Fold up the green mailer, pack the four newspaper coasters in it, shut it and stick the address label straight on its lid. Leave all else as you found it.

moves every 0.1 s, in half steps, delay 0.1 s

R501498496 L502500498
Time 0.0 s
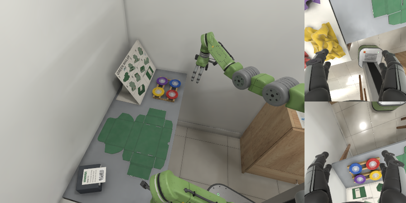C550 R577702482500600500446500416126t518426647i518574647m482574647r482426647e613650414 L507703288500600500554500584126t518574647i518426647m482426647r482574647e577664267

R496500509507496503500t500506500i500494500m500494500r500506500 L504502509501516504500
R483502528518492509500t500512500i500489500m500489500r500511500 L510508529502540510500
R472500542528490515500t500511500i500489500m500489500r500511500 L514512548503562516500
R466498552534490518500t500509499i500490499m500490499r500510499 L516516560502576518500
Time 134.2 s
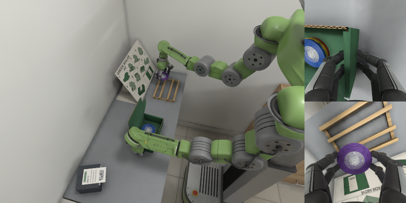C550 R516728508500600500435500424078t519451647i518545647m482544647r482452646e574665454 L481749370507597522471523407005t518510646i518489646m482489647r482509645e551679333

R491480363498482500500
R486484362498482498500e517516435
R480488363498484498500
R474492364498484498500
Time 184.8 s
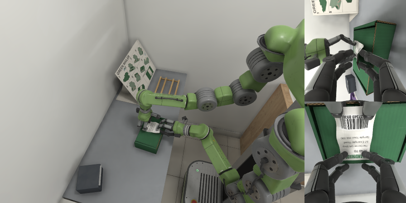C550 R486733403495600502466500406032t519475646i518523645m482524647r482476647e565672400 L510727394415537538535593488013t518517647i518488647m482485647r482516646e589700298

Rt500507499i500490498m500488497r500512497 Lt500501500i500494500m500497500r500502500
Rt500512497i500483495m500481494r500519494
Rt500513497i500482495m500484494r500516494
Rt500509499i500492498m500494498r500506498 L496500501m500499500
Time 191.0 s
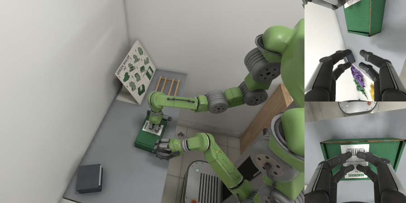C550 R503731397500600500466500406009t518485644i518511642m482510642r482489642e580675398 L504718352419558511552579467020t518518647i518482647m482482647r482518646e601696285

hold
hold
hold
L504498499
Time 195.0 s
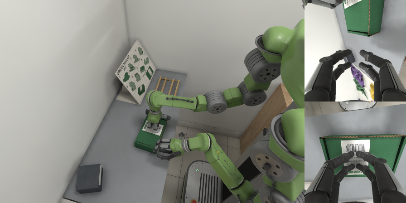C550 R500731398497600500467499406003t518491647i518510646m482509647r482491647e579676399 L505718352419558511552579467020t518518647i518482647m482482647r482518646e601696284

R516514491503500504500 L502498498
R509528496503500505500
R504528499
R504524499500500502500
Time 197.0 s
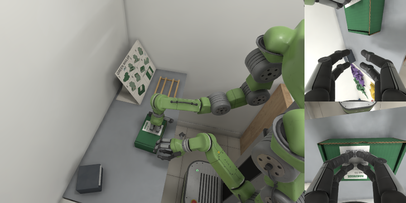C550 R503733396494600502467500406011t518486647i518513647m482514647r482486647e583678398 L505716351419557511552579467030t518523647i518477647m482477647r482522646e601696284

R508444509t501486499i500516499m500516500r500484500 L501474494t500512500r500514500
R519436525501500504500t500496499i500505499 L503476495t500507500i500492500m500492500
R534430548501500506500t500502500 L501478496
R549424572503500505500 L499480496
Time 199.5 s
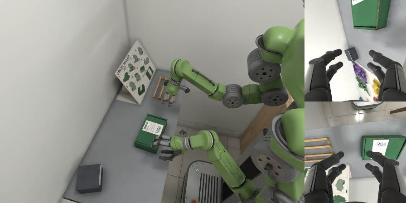C550 R521700425484598506467500406053t518465647i518535647m482534647r482466647e599669402 L505707349419558511552579467066t518541647i518459647m482459647r482541646e601695285

done
